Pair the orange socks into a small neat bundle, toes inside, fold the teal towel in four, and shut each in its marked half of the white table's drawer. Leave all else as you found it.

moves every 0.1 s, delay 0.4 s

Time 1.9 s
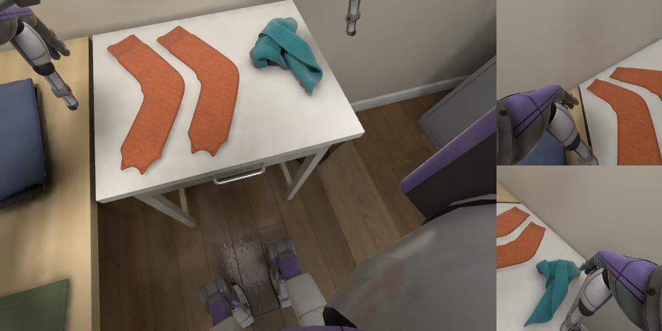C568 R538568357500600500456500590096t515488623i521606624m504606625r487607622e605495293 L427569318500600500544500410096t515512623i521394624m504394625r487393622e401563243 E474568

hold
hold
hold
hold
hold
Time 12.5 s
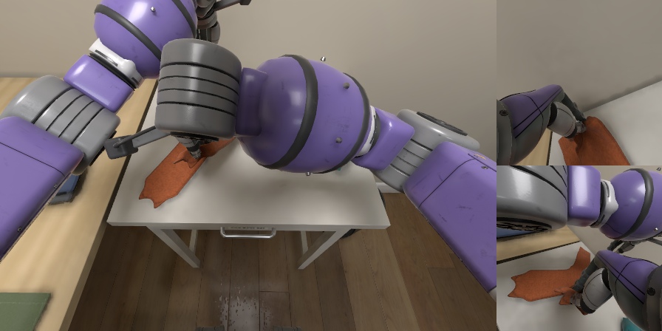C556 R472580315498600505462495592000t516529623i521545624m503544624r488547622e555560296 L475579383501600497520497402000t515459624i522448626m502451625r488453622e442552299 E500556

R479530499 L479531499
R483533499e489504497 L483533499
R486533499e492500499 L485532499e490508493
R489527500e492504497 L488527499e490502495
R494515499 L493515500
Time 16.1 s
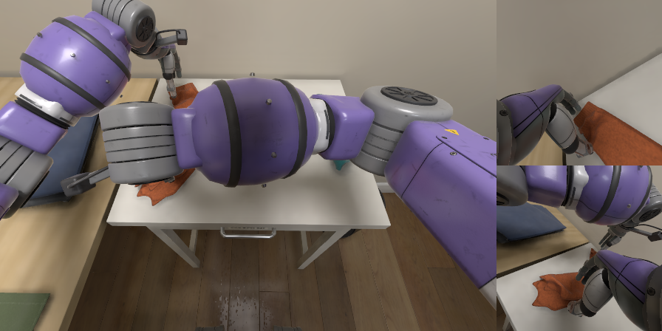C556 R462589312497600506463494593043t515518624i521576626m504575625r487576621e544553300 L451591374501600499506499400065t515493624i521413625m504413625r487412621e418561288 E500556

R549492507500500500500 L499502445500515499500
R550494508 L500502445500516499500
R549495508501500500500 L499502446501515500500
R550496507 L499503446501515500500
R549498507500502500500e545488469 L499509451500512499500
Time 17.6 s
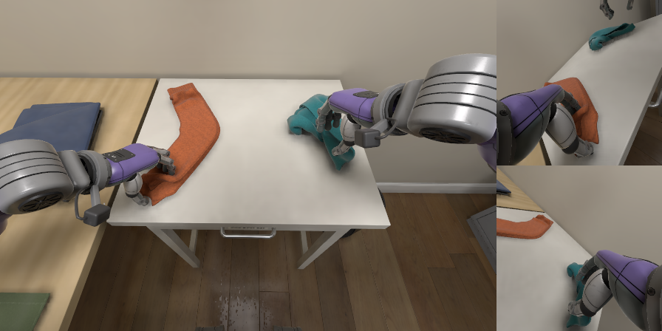C556 R541584324497600509474491596043t515518624i521576626m504575625r487576621e615541262 L450605309502600505453505412066t515494624i521413625m504413625r487412621e379554239 E500556

hold
L500503501t501494500i500505500m500505500r500506500
L501503502
L501503503i500505500m500505500r500505500
L501503503t500494500i500505500m500505500r500505500
L501503503t500494500i500505500m500505500r500505500
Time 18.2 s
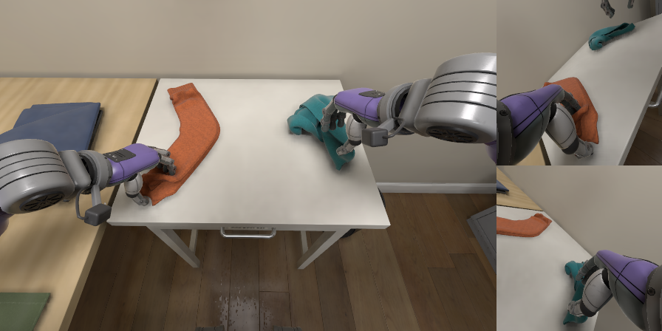C556 R542584324498600509474491596043t515518624i521576626m504575625r487576621e617540260 L451605309502600505453505412066t514494624i521413625m504413625r487412621e379554239 E500556

L501503503t500494500i500505500m500505500r500505500
L501503503t500494500i500505500m500505500r500505500
L501503503i500505500m500505500r500505500
L501503503t500495500i500505500m500505500r500505500
L501503503t500495500i500505500m500505500r500505500
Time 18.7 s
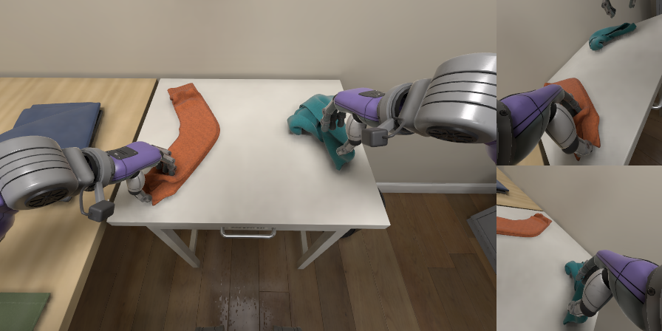C556 R542584324498600509474491596043t515518624i521576626m504575625r487576621e617540260 L451605310502600505453505412055t515490624i521420625m504420625r487422621e380555240 E500556

L501503503t500494500i500505500m500505500r500505500
L501503502i500505500m500505500r500505500
L501503502t500495500i500505500m500505500r500505500
L501503502t500495500i500505500m500505500r500504500
L501503502t500495500i500505500m500505500r500505500
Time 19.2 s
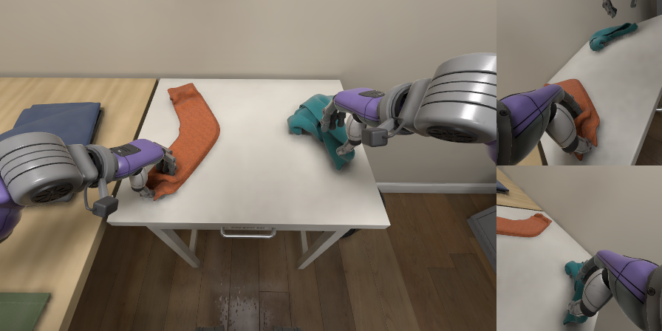C556 R542584324498600509474491596043t515518624i521576626m504575625r487576621e617540260 L452605312502600505453505412044t515486624i521427625m504427625r487430621e381557241 E500556

L501503502t500495500i500505500m500505500r500505500
L501503502t500495500i500505500m500505500r500505500
L500503502t500495500i500505500m500505500r500505500
L500504502t500495500i500506500m500505500r500505500
L501504502t500495500i500506500m500505500r500505500
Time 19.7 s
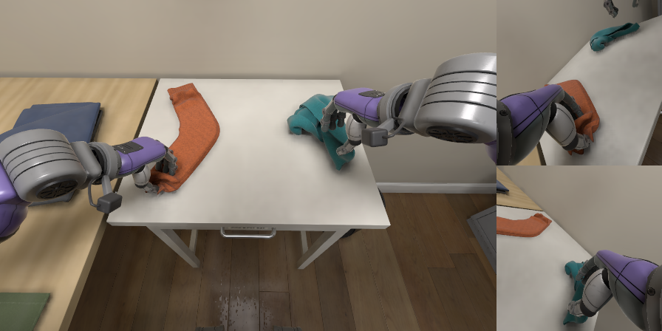C556 R542584324498600509474491596043t515518624i521576626m504575625r487576621e617540260 L453605313502600505453506412031t515480624i521433625m504434625r487438621e382559242 E500556

L501504502t500494500i500506500m500505500r500505500
L501504502t500494500i500506500m500505500r500505500
L500504501t500494500i500506500m500505500r500505500
L500504501t500494500i500507499m500505500r500505500
Lt501493500i500507499m500505500
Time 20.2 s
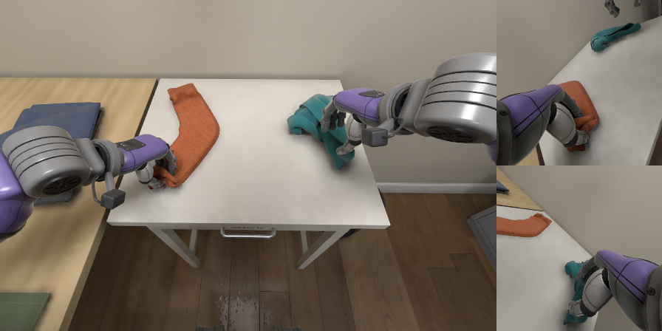C556 R542584324498600509474491596043t515518624i521576626m504575625r487576621e617540260 L454605315503600506453506412016t515472624i521441626m504441625r487446622e382560243 E500556

L500504500t501492500m500505500
L500502501t501495499i500502499m500505500
L502496503t501488497i499507498m500503499
L506480512497500501500t503474490i498514494m501507496
L510464521496499502500t505462483i498520490m501510494
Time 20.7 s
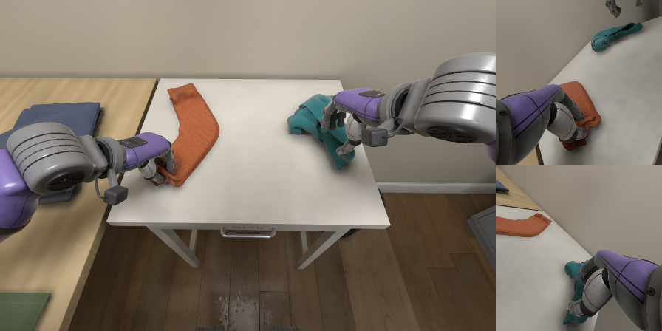C556 R542584324498600509474491596043t515518624i521576626m504575625r487576621e617540260 L454605316502600505453506412005t514468626i521448626m504448626r487453622e383561244 E500556

L510461527496497502500t506459480i498524489m501511494
L507466527496493501500e518498538
L502474527496488501500
L499479529497484502500
L498485529496483502500
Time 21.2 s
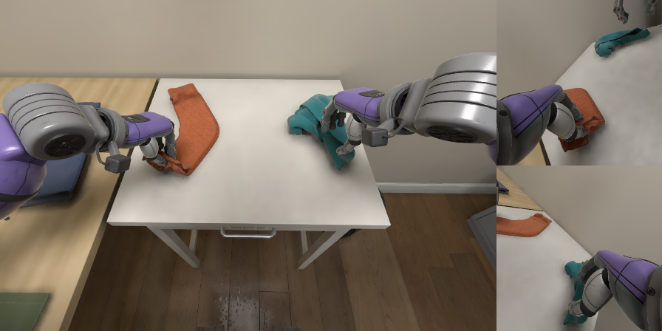C556 R542584324498600509474491596043t515518624i521576626m504575625r487576621e617540260 L457595322501600501454501411002t514466625i520449626m504449626r487453622e387562252 E500556

L498487529496483501500
L499490530497482501500
L501495530497483501500
L503500531496482501500
L504504532496482500500
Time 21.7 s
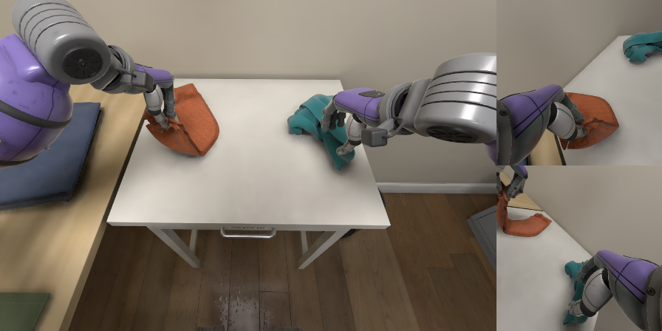C556 R542584324498600509474491596043t515518624i521576626m504575625r487576621e617540260 L457583338499600493479493403002t514466626i521450625m506449626r487453622e398562271 E500556

L505508532497483500500
L506512533497483500500
L506515531496483500500
L504517529496483499500
L501521525498489499500
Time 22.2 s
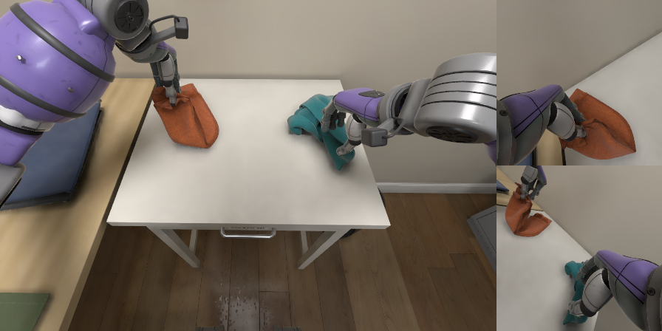C556 R542584324498600509474491596043t515518624i521576626m504575625r487576621e617540260 L459582354503599485512485402002t513466625i521451625m506449626r487453622e411560285 E500556

L497526521498496499500
L494530518498499499500
L493530515498500499500
L495520509
hold
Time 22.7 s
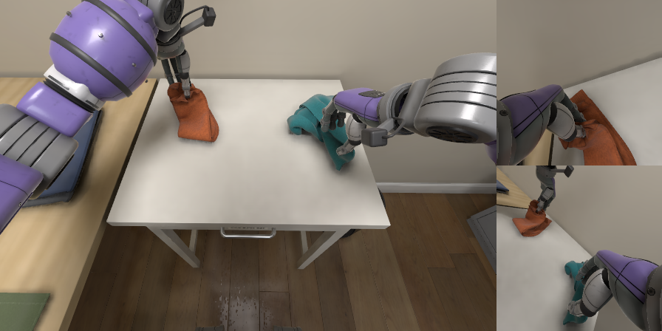C556 R542584324498600509474491596043t515518624i521576626m504575625r487576621e617540260 L461591369509597479536477410001t512466625i521451625m506449626r487453622e427557294 E500556

hold
hold
hold
hold
hold
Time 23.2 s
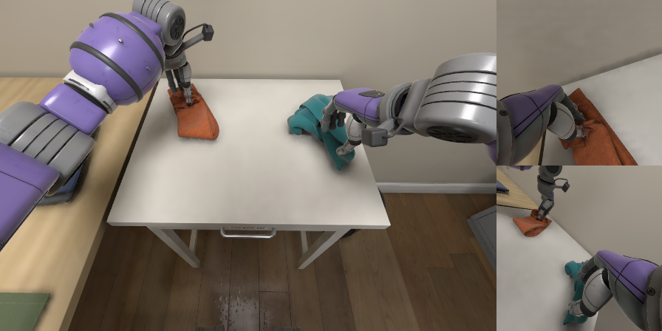C556 R542584324498600509474491596043t515518624i521576626m504575625r487576621e617540260 L459601374510597476536474410001t512466625i521451625m506449626r487453622e432558295 E500556

Lt507464484i498517492m499508495r500497501
L500500501t504487495i500496501m498493499r500488501
L499500502t504512499i500476501m499480500r500472501
L499500502t503524500i500473500m500477500r500473500
Lt502528500i499476498m500482499r501484499
L500500502t500514500i500486499m500487500r501490498
Lm500493500
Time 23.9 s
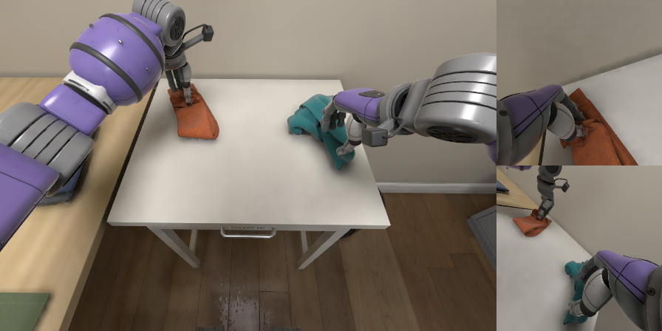C556 R542584324498600509474491596043t515518624i521576626m504575625r487576621e617540260 L458601374510597476536474410004t512463624i521446627m504443626r487444623e432558295 E500556

L499497502i500498500
L498485502505500502500t500499500e491496500
L499472501510500504500
L500470497510501504500
L502476494509502503500
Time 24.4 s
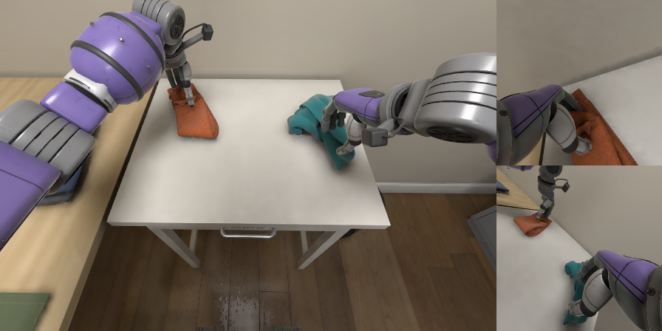C556 R542584324498600509474491596043t515518624i521576626m504575625r487576621e617540260 L458601375510597476536474410056t515489624i521418626m504418626r488418621e432557295 E500556

L503488490507504502500
L504496486504506502500
L504500484503506501500
L505500483503506501500
L505501484503506501500
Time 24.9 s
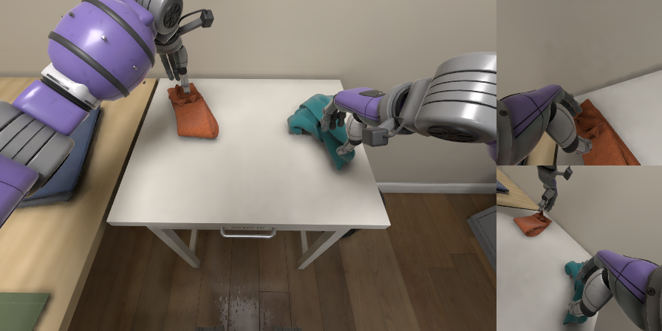C556 R542584324498600509474491596043t515518624i521576626m504575625r487576621e617540260 L458588375504600492535491407055t515488624i521418625m504418625r488418621e426556294 E500556

L505501484503506500500
L505501484503505500500
L505501484503505501500
L505502483503506501500
L505505482503506501500e488504489
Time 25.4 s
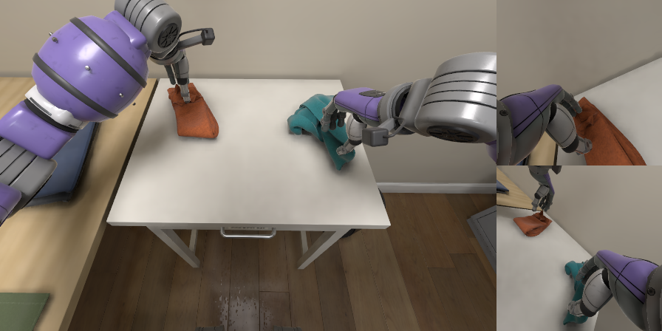C556 R542584324498600509474491596043t515518624i521576626m504575625r487576621e617540260 L460588366500600499524499403055t515488624i521418625m504418625r488418621e419561288 E500556

L505514481e489507488
L506522480
L506527482500501500500
L504526488
L501526494
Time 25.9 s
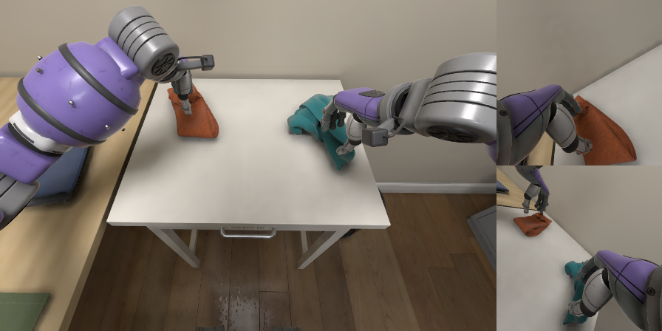C556 R542584324498600509474491596043t515518624i521576626m504575625r487576621e617540260 L463590357499600505514505401055t515488624i521418625m504418625r488418621e413564283 E500556

L500523498
L500514500
hold
hold
hold
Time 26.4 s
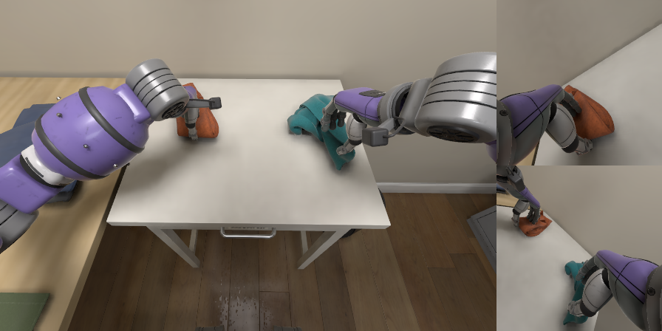C556 R542584324498600509474491596043t515518624i521576626m504575625r487576621e617540260 L465604350499600505513506401055t515488624i521418625m504418625r488418621e411571276 E500556

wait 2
L499504501t500496500i500503500m500503501r500503500
L499504502t500495500i500505500m500504500r500505500
L499504503t500495500i500505500m500505500
L500505502t500496500i500505500m500505500r500505500
L500505502t500496500i500505500r500504500
L499504502t500496500m500504501r500505500
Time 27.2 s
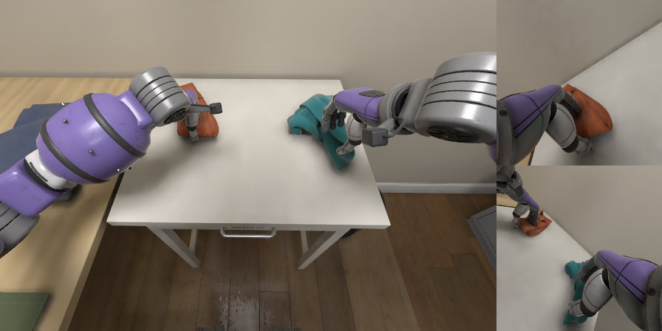C556 R542584324498600509474491596043t515518624i521576626m504575625r487576621e617540261 L465605351499600507513507401051t515486624i521420625m504420625r488419621e411572276 E500556

L499504502t500496500i500504500m500504501r500504500
L499505502t500496500i500504501m500504501r500504500
L500505502t500496500i500504500m500504500r500504500
L500505502t500495500i500505500m500505500r500504500
L499505502t500495500i500506500r500504500
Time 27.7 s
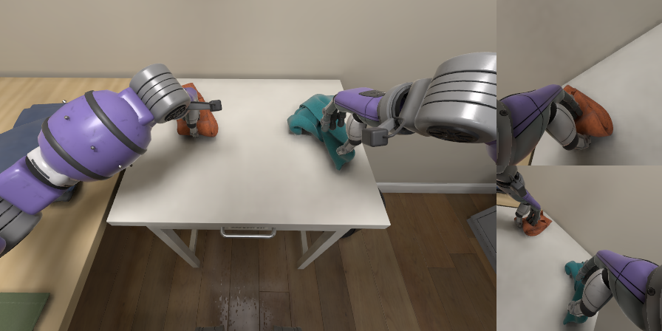C556 R542584324498600509474491596043t515518624i521576626m504575625r487576621e617540261 L465605353499600507513507401039t515480625i521427625m504427625r488427621e411572276 E500556

L499505502t500495500m500504500r500504500
L500505502t500495500i500505500m500504501r500504500
L500505502t499495500i500506500m500504501r500504500
L499505502t499495500i500506500m500504501r500504500
L499506502t499494500i500506500m500505500r500504500
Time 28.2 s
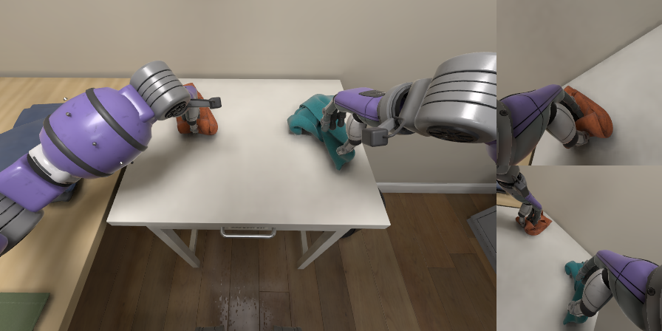C556 R542584324498600509474491596043t515518624i521576626m504575625r487576621e617540261 L465604354499600507513507401026t516474625i521433626m504433625r488433621e412571277 E500556

L499506502t500493500i500507500m500505500r500504500
L499506502t500492499i500507499m500505500r500504500
L500506502t499491499i500508499m500505500r500504500
L500506501t499496499i500502499m500505500r500504500
Lm500505500r500504500
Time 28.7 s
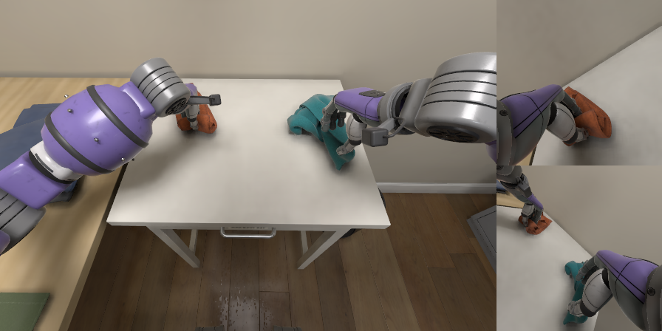C556 R542584324498600509474491596043t515518624i521576626m504575625r487576621e617540261 L464604356499600507513507401015t515469625i521440626m504439625r488440621e413571278 E500556

L499506500r500504500
L499505501t501480494i500510497m500504498r500505500
L499499502498500500500t502467487i499517494m501507496
L496482508496500499500t504459480i499521490m501509494e501486511
L493463517495499499500m501509495
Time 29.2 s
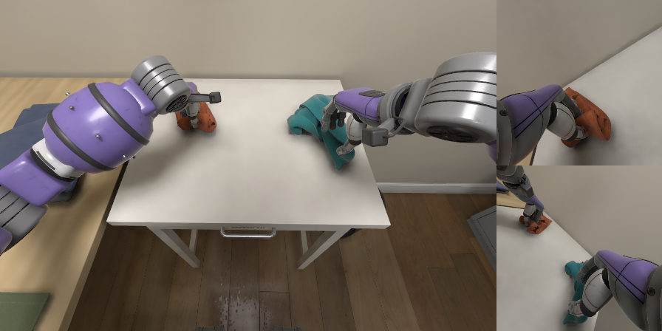C556 R542584324498600509474491596043t515518624i521576626m504575625r487576621e617540261 L464604357499600507513507401010t516469626i521444625m504444626r488446621e413571278 E500556

L490456526493495499500t503463481m500508496
L488463532492491499500i501522490
L485477539492488498500
L483493542492487498500
L485510539493489498500r500501500
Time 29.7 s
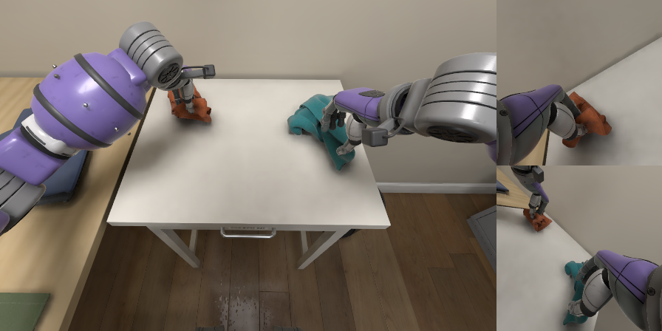C556 R542584324498600509474491596043t515518624i521576626m504575625r487576621e617540260 L462594362500600501515501401003t516463625i518444626m505446624r488450622e414566283 E500556

L487522533495492499500
L489528524498495500500
L492528515500498500500
L496518507
L498508503
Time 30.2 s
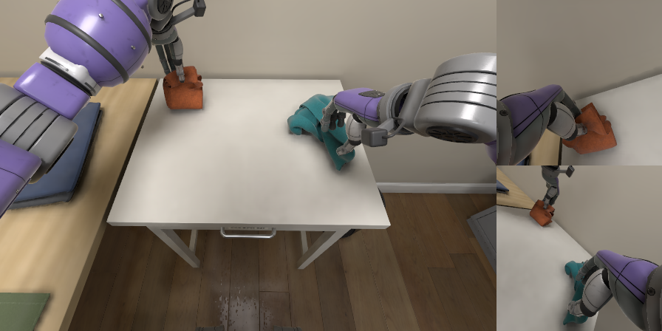C556 R542584324498600509474491596043t515518624i521576626m504575625r487576621e617540260 L454589381506599485534484407003t516463625i520444626m504446624r488450622e429552296 E500556

hold
hold
hold
hold
hold
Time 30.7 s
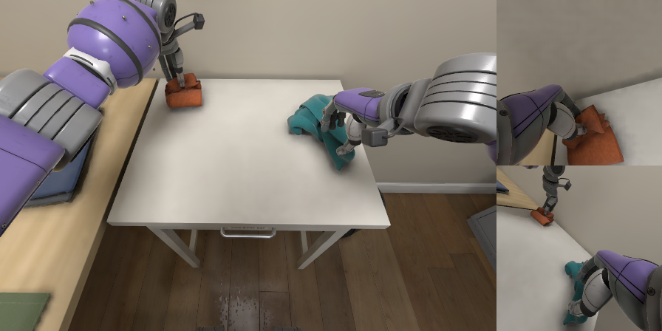C556 R542584324498600509474491596043t515518624i521576626m504575625r487576621e617540260 L452598387506599484536483408003t516463625i520444626m504446624r488450622e437550299 E500556

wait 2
Lt503468485i499519492m501506497r500499500
Lt501486494i500505497m500496500r500492500
Lt499508499i503490499m500487500r500479501
Lt499517500i503486500m500487501r500484500
Lt498520501i503486500m500486501r500492499
Li501492500m500492500r500494499
Lt500504500i501498500m500497500
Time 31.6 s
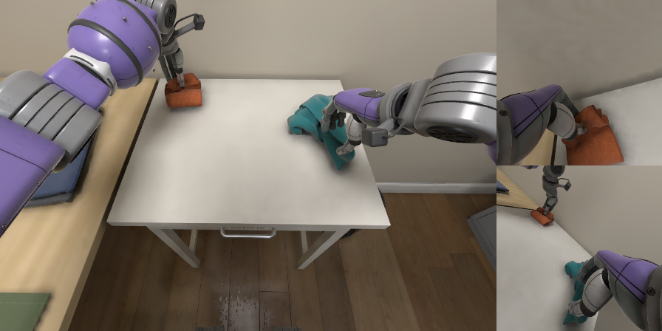C556 R542584324498600509474491596043t515518624i521576626m504575625r487576621e617540260 L452598387506599484536483408003t516462624i516442626m504444625r488448622e437550299 E500556

Lt500499500
hold
hold
hold
hold
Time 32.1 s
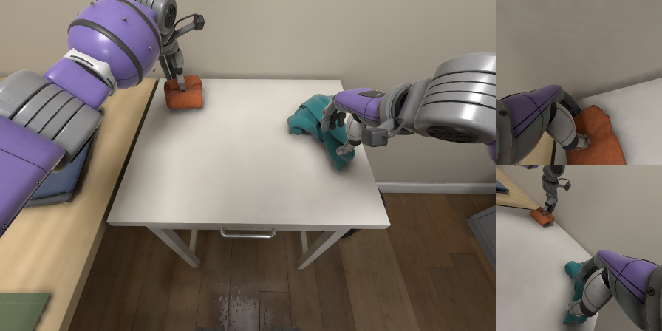C556 R542584324498600509474491596043t515518624i521576626m504575625r487576621e617540260 L452598387506599484536483408039t515481624i521427625m504427625r487428622e437550299 E500556

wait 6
R503504500499507500500t500502500i500498500r500498500 L500483500505505501500
R506508500499513500500t501508499i500495499m500498499 L500467497510510503500
R506509499499515500500t500503500i500498500m500499500 L499466489511512503500e463507487
R506509499499515500500t500508499i500496499m500497500 L500473480510513502500e460508483
R507509500499515500500t500498501i500501501m500499501 L499482468508515501500
R507509500499514500500i500501500 L498491457505517500500
R507510500499514499500 L497495449503518500500
